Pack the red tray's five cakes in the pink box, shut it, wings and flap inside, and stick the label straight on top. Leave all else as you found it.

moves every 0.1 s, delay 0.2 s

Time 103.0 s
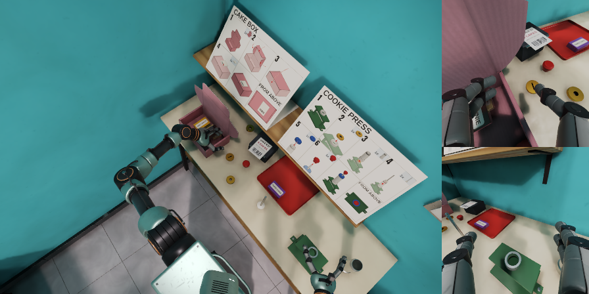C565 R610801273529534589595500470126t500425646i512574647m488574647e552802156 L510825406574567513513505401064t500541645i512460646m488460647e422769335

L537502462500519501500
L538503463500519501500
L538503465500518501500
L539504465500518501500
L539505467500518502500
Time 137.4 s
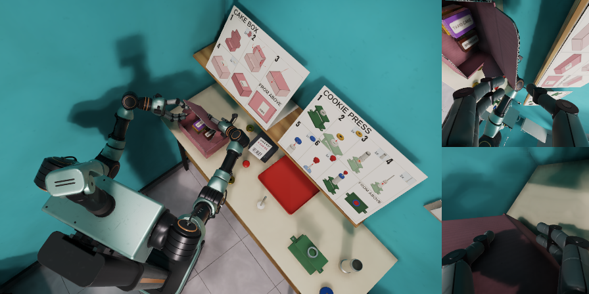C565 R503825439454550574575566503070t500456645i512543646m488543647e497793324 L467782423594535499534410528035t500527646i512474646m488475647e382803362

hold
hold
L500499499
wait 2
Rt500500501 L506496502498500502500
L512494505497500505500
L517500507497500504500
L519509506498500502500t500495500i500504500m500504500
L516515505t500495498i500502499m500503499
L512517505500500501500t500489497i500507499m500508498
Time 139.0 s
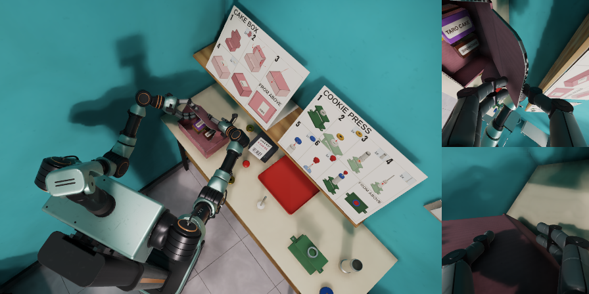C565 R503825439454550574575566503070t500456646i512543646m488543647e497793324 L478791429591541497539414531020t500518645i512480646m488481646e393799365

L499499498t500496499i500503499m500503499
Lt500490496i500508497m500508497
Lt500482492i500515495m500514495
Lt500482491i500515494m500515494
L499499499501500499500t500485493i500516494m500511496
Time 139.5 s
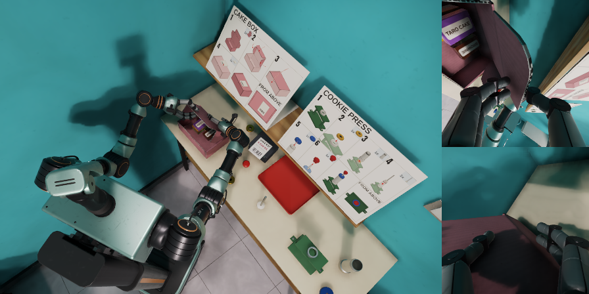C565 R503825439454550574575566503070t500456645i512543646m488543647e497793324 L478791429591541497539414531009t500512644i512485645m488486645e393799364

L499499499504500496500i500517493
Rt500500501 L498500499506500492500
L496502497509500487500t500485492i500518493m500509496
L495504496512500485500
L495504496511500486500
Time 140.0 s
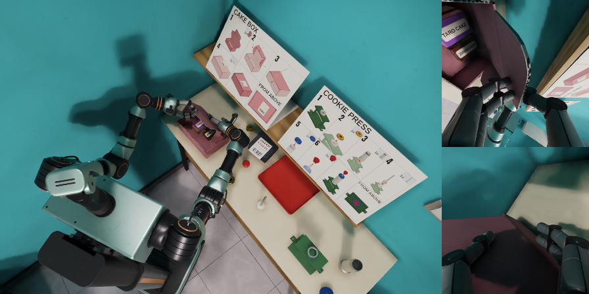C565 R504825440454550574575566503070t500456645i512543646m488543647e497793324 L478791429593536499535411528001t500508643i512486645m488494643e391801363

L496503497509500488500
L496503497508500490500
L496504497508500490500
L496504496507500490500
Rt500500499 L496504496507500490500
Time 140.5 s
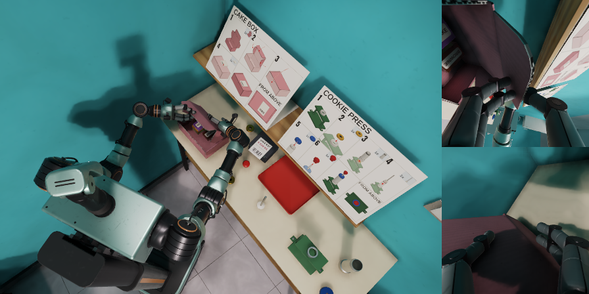C565 R504825439454550574575566503070t500456646i512543646m488543647e497793324 L476793427599515503515402511002t500509643i512486646m488494643e384805356

L496504496507500491500
L496504496507500491500
L496505496507500490500
L497505497507500490500
L497505497508500491500
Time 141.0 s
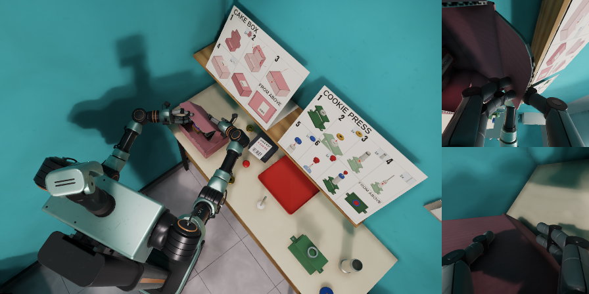C565 R503826439454550573575566503070t500456645i512543646m488543647e497793324 L474796426600499504499400499002t500509643i512486646m488494643e381807352

L497505496508500490500
L496508496509500488500
L496511495511500486500
L496512496508500490500
L497513497
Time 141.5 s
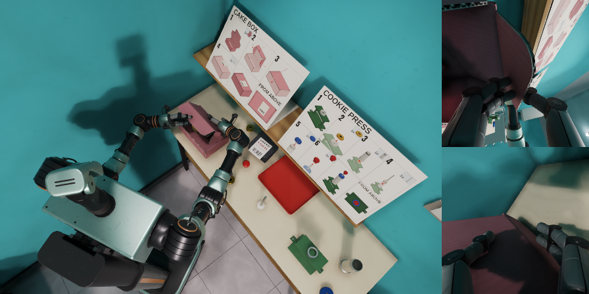C565 R503826439454550573575566503070t500456645i512543646m488543647e497793324 L472800424598481503482403486001t500509643i512486646m488494643e380808351

L499514498
L500514499
L502514501
Rm500499500 L503514502t500483491m500508497
L505514503i500512495
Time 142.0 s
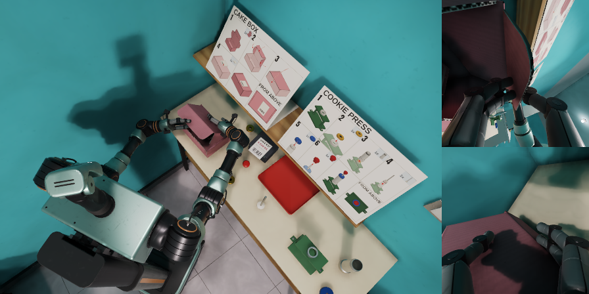C565 R503825439454550574575566503070t500456645i512543646m488544647e497793324 L471806423596472501473406479000t500509643i512490645m488495643e381807352

Rm500498500 L506514504
L507511504i500508496m500511495
L506509503
Rm500497500 L504506501i500506497m500514493
hold
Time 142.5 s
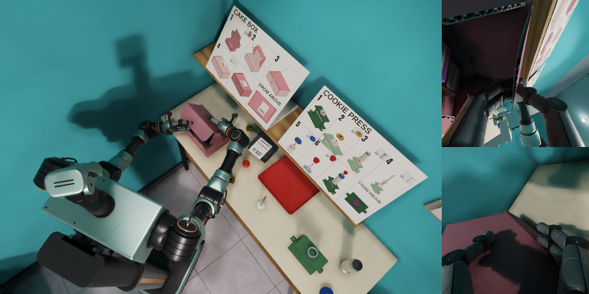C565 R503825439454550574575566503071t500456645i512543646m488544647e497793324 L473813425596472501473406479000t500508643i512495644m488492644e384805356

hold
Rm500497500 L501504499495500506500t500487494i500504498m500512494
Rm500496500 L500507498491500512500t500496498i500501499m500504498
L500508498489500515500t500501500i500499500m500500499
R499500499500500500500 L501507498488500516500m500501499
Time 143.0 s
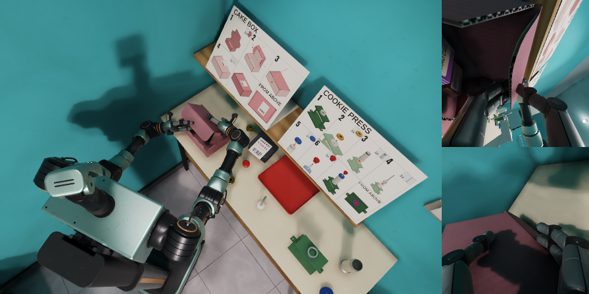C565 R503825439454550574575566503071t500456645i512543646m488544646e497793324 L474815426597475502475405481000t500508643i512495643m488491645e384805356

L501505499488500515500t500501500i500497500m500500499
R499499498500499499500m500496500 L501505499488500515500t500498499i500498500m500502499
L501506499489500515500t500501499i500492501m500498499
R499500499501499499500m500495500 L501506499489500516500t500502500i500491502m500497499
R498500499501499499500 L501506499488500516500t500504500i500489502m500494499
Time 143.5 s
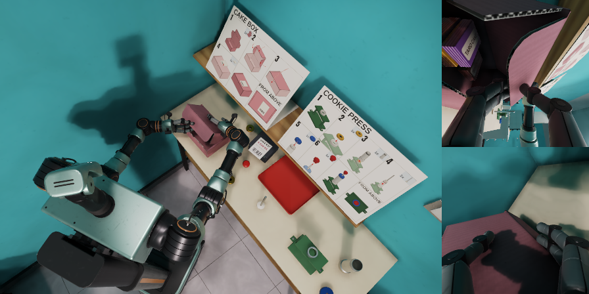C565 R503825439454550573576565504071t500456645i512543646m488544647e497793324 L473818425600500504500400500010t500516644i512493643m488485647e381807352

R498500498501499498500 L499505498488500516500t500504500i500490502m500493500
R498499498502498498500 L498505497489500515500t500505500i500490502m500494501
R498500498502498498500 L497504497489500515500t500506500i500492501m500494501
R498500497502497497500 L496504496489500515500
R497500497502497496500 L495503496489500516500t500505500i500495500m500495500
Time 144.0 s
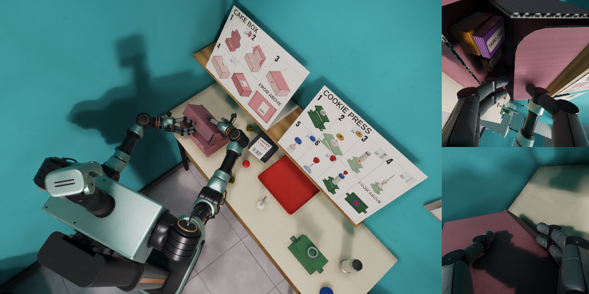C565 R503826439454550573578562507070t500456645i512543646m488543647e497793323 L473821424597526501525405520031t500527645i512479646m488478646e382807352

R497501497502497496500t500500501 L495503496489499516500m500496500
R497501496503496495500 L495504496490499514500
R497502495504495494500 L495506497493499509500
R496503495504495493500t500499500 L496509497497500504500t500499500
R496503495505494491500 L496511498499500502500
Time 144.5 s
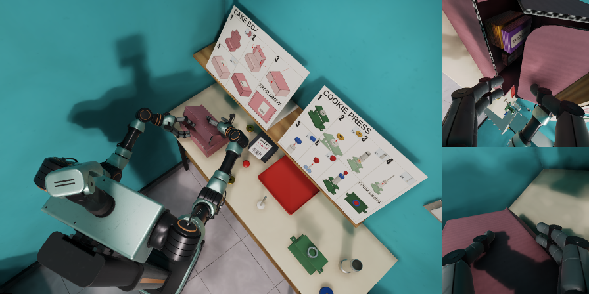C565 R503826438454550573582556513069t500456646i512543646m488543647e496794323 L470824422587549494548420538045t500534645i512472647m488472646e385806355

R496503495505493490500 L496512498
R496504494505493490500 L497512498
R497504494506493490500m500497500 L497512497
R497505494506493490500 L496511498t500502501
R497505494505493491500 L496510498
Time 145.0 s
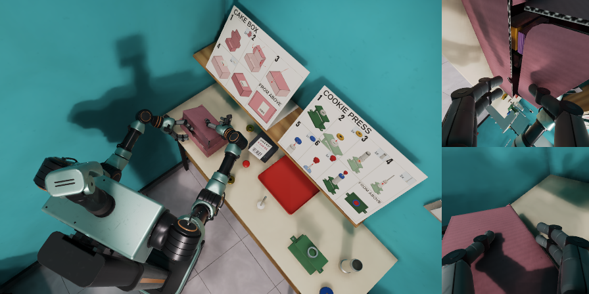C565 R501827437454550574587541526069t500456646i512543646m488542647e495796321 L468830420585552492550423540042t500530645i512471647m488471646e384806354

R498504494503495494500t500498500m500498500 L498505499
Lt500505501
hold
R499503497 Lt500506502
Lt500507502
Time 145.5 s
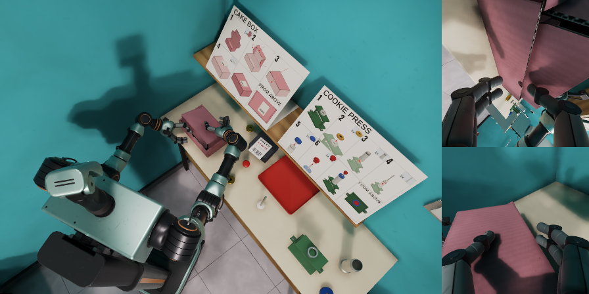C565 R501828436454549574589529536069t500457646i512543646m488542647e495797320 L467834419585552492551424540040t500528645i512471647m488471646e382807352

R499504496501498497500m500498500 L498497498
R499505495502496494500 L495495496t500507501
R498506494503495492500 L491493493t500507501
R498506494505494491500t500498499 L488492491
R499506494506493490500 L486493489t500502500
R499505495506493489500m500499500 L486494489t500496499
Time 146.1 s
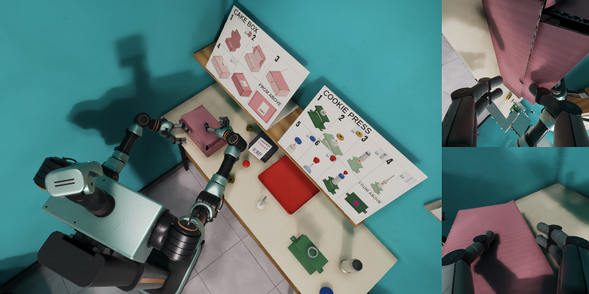C565 R500829435454550573589522541070t500456646i512543646m488542647e494797319 L464833418585552492551423540045t500533646i512471647m488471646e380808351

R499505495505493489500 L486493489t500495499
R500504495505493490500 L487494489
R501504496505494491500t500500501 L489495491t500498500
R500504497504496493500 L492495493
R500502497502498496500t500501501 L495497496t500499500
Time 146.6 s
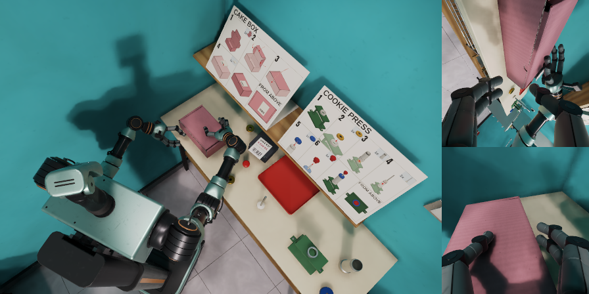C565 R500831433454550573585502553071t500454645i512543646m488543647e494798318 L457830412585552492551424540043t500531646i512471647m488471646e373809345

Rt500496500i500504500m500504500
R501502498t500493500i500506500m500506500
R501501498t500492500i500505500m500506500
R500497498t500492500m500503500
R500493498t500493500
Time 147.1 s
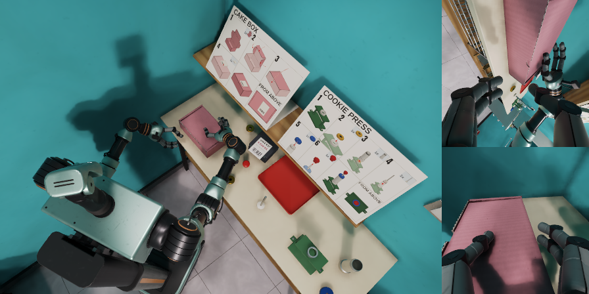C565 R500831433454550573583495556075t500454646i512546647m488546647e494798318 L455829410585552492551423540042t500530646i512471647m488471646e371810344

R500492499t500497500
Rt500502500
R500498499
Rt500503500
hold
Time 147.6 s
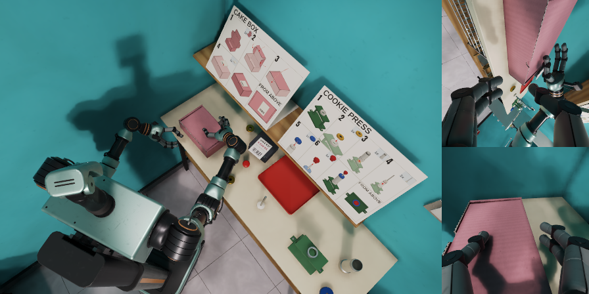C565 R500829433454550573583495556084t500448646i512549647m488549647e494798317 L455829410585552492551423540042t500530646i512471647m488471646e371810344

hold
R500489499 L498495499503501501500t500494500i500505500m500505500
R501477498t500504500i500496500m500496500 L497491499507503502500
R502466493t500511500i500488500m500489500 L496486499512505503500t500494500i500505500m500505500
R501461485t500511500i500488500m500489500 L495482500514505504500t500496500i500504500m500505500
R500457477t500508500i500489500m500488500 L494480500516506505500t500494498i500505499m500504499
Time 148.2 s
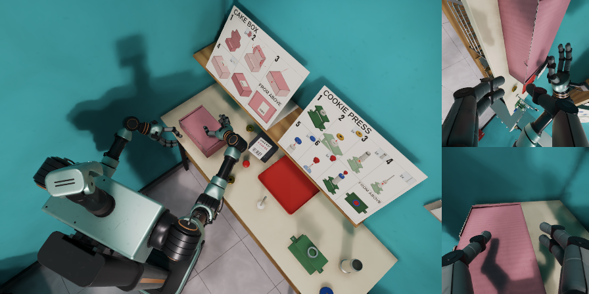C565 R501823432454550573583494556078t500452646i512547647m488547647e494798317 L454827411584554493553422533033t500525646i512475647m488475646e371810344

R499458473i500495500m500495500 L493480501516507505500t500499500i500502500m500502500
R498458471t500504500i500496500m500496500 L493480501516507505500
R498459472t500505500m500498500 L493481502515507505500
R498458471t500504499i500497499m500496499 L492480503516507505500
R499459472t500502500i500499500m500499500 L491481503516506505500
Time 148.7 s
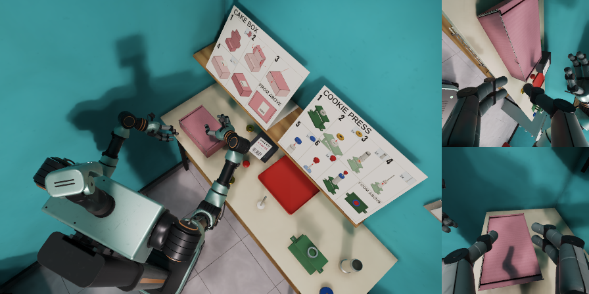C565 R501801420455550574583494555054t500463646i512534647m488535647e495802311 L451817412578563501563422503026t500522645i512479647m488479646e371810345

R499459472 L491481504516507505500
R498459472 L491480504516507505500
R498464475 L490480505516507505500
R498470479 L490481505515507505500
R499476485500499500500 L490481505515507505500
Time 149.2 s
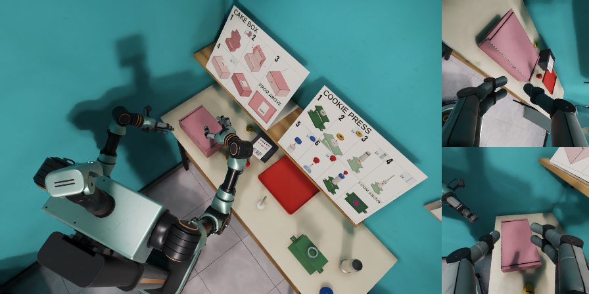C565 R501779405455550574583494555050t500466646i512533647m488533647e503801306 L446807414572569511569433473026t500522646i512479647m488479646e372809348

R499484489 L489481505516507505500
R499492494 L489481505516508505500
L489480506516507504500
R499498499 L489480506516507504500
L489481506515507505500
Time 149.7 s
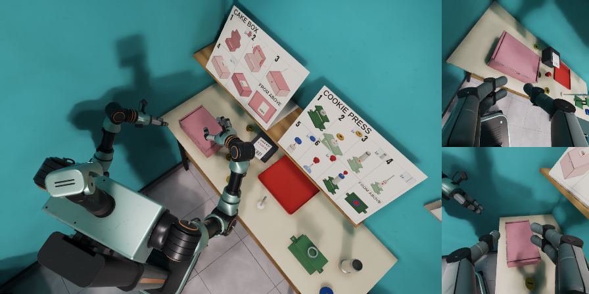C565 R501771399454550573583494556050t500466646i512533647m488533647e510799304 L440797418567571522569452446026t500522646i512479647m488479646e370808353

L489481506516507505500
L489481505516507504500
L489480505516508504500
L490481505515507505500
L491484504514506504500
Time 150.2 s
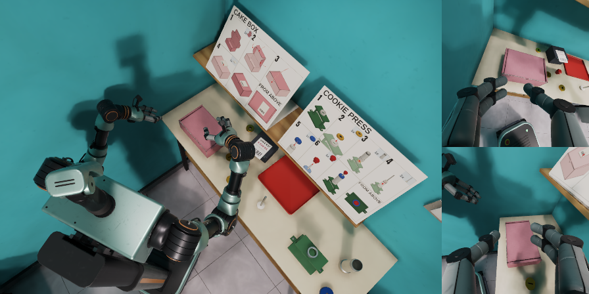C565 R501770399454550573583494556050t500466646i512533647m488533647e510799304 L434787421564568534564477426026t500522646i512479647m488479646e364805358

L492486503512505503500
L494489502509504503500
L496492502506503502500
L498495501
L499498499501500500500
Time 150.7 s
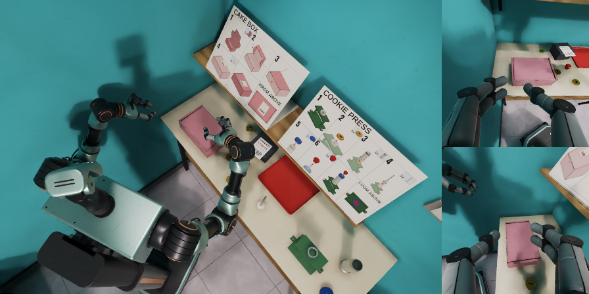C565 R500770399454550573583494556050t500466646i512533647m488533647e510799304 L430780424563565542557498418026t500522646i512479647m488479646e357802363

hold
hold
hold
B500499494
B500497483
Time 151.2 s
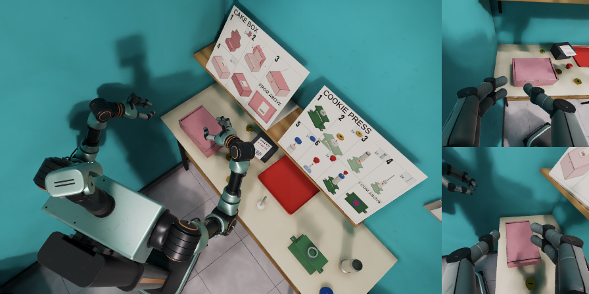C565 R500770399454550573583494556050t500466646i512533647m488533647e510799304 L430779424563564543556500417026t500522646i512479647m488479646e356802363

B499494470
B499491459
B498489449
B498488441
B498487433
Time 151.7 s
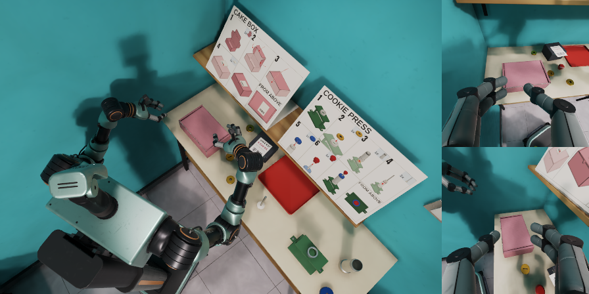C565 R513770388462550577588494547050t500466646i512533647m488533647e513799295 L446779421567564536548500412026t500522646i512479647m488479646e364802367

B498486426
B497486423
B497485423
B497485422
B498486427
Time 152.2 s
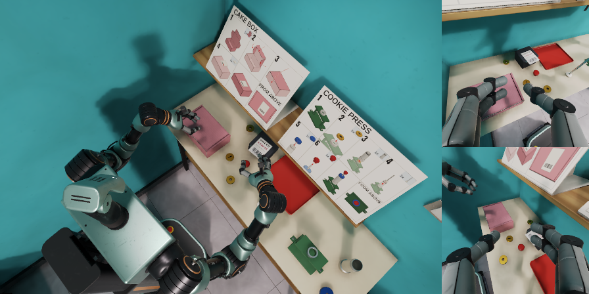C565 R543771354483550585597494522050t500466646i512533647m488533647e518799266 L486779403574565517523500403026t500522646i512479647m488479646e392802373

B498487431
B498488438
L498499501 B498489445
B499491456
B499493466
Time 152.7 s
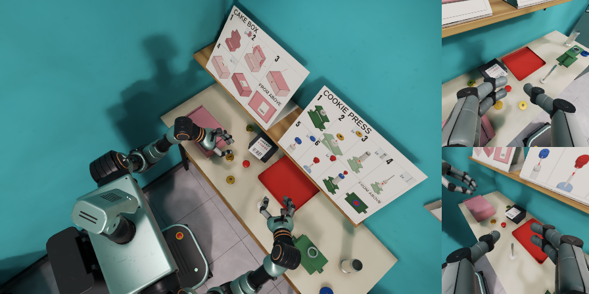C565 R562771314506550586600494497050t500466646i512533647m488533647e514799235 L520779376576565498497500400026t500522646i512479647m488479646e422802371

B499496479
B500498491
hold
hold
hold
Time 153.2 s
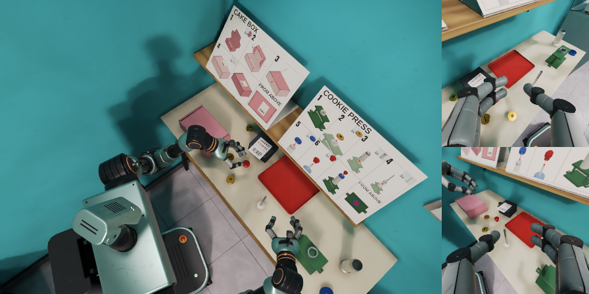C565 R566770299513550585599494488050t500466646i512533647m488533647e511799222 L529779365576565491488500401026t500522646i512479647m488479646e434802368

hold
hold
L500504502504502500500
L502510506508504500500
L503516509512505500500
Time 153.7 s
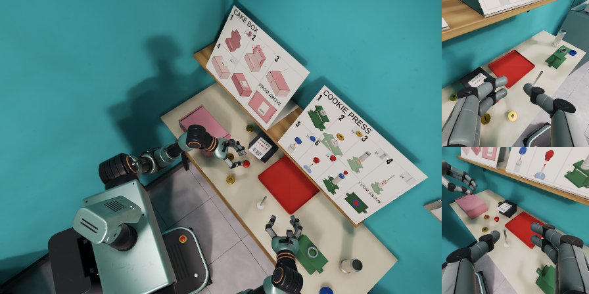C565 R566770300513550585599494488050t500466646i512533647m488533647e511799222 L529779365576565491488500401026t500522646i512479647m488479646e433802368

L503520511515507500500
L504521512516508500500
L504522513517508500500
L504522513517507500500
L504522512517507500500
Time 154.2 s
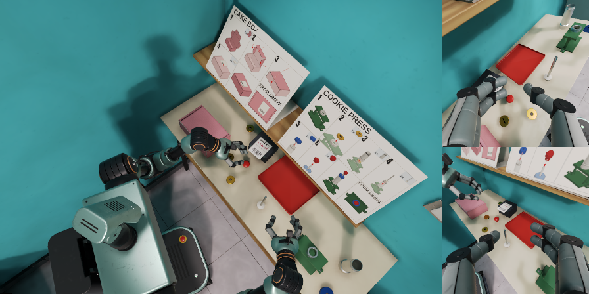C565 R566770300513550585599494488050t500466646i512533647m488533647e511799222 L531789371575567498476524406026t500522646i512479647m488479646e431804364

L505522512517508500500
L504523513517508500500
L504523513517508500500
L504522512517508500500
L504522513517508500500
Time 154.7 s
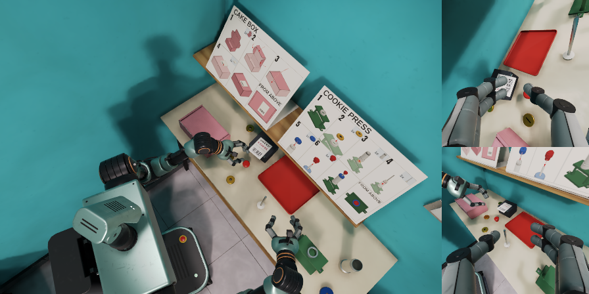C565 R566771300513550585599494488050t500466646i512533647m488533647e511799222 L534802379574566508462552423026t500522646i512479647m488479646e426807359

L504522513517508500500
L504523513518508500500
L504523512518508499500
L504523512517507500500
L504521513516507500500
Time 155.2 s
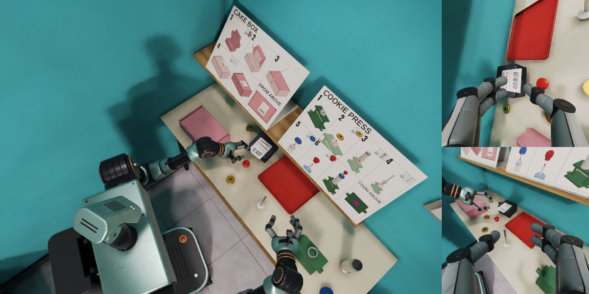C565 R566770300513550585599494488050t500466646i512533647m488533647e511799222 L537815386576563518452572450026t500522646i512479647m488479646e423808354

L503518511514507500500
L503516509513506500500
L502512507510504500500
L501510506508503500500
L500505503
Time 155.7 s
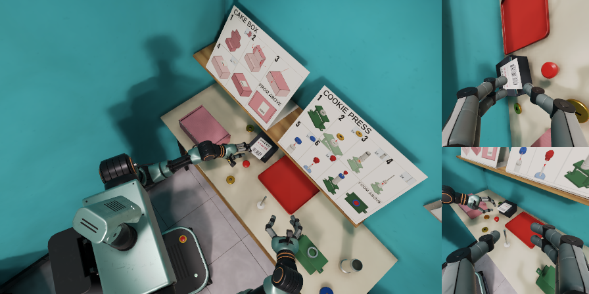C565 R566770300513550585599494488050t500466646i512533647m488533647e511799222 L539825393578558524447582477026t500522646i512479647m488479646e421809352

hold
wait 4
L500498499
hold
L500499500
hold
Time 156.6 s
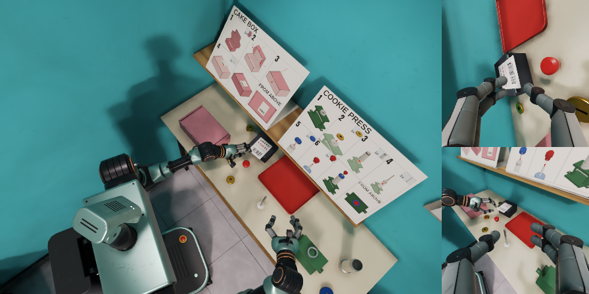C565 R566770300513550585599494488050t500466646i512533647m488533647e511799222 L540827394578557525446582482026t500522646i512479647m488479646e420809351

hold
L504505498
L509511498
L513514498
L515514499501501500500
L516509501
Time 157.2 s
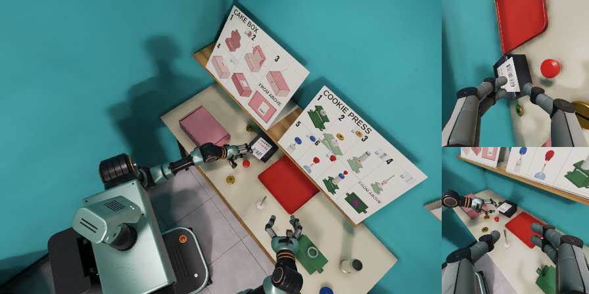C565 R566770300513550585599494488050t500466646i512533647m488533647e511799222 L542830394578557525446582482026t500522646i512479647m488479646e423809350

L516504503t500496500i500504500m500504500
L515501503t500497499i500502499m500502499
L511499503t500493498i500505499m500504499
L505498501t500499500i500501500m500501500
L501498500t500496499i500503500m500502500
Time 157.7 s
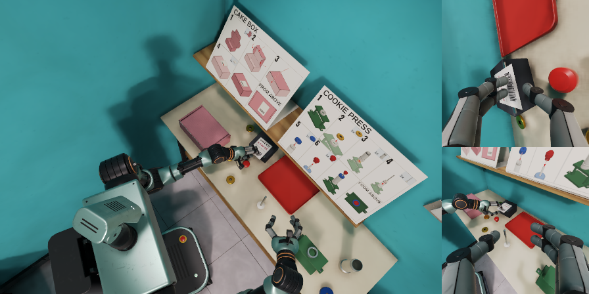C565 R566770300513550585599494488050t500466646i512533647m488533647e511799222 L551835395579556525446583483022t500520645i512481646m488481646e432809349

Lt500501501i500500501m500501501
Lt500499500i500501500m500501500
Lt500499501i500502501m500502501
Lt500496500i500505500m500504500
Li500505500m500504500
Lt500496500i500506500m500505500
